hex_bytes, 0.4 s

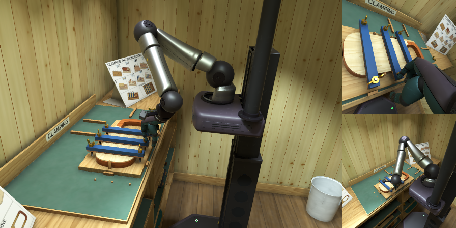R -64 540 939, 0 100 1, -62 -1 78, 24, tips 15 17 124, 15 68 125, 7 43 74, -10 40 66, -21 39 60. Base. Camera 647, 2 41 91, 100 -5 0

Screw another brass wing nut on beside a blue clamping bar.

7B67D18007FE7E7825AD1800800800808859801800800800800800800800800800800800800
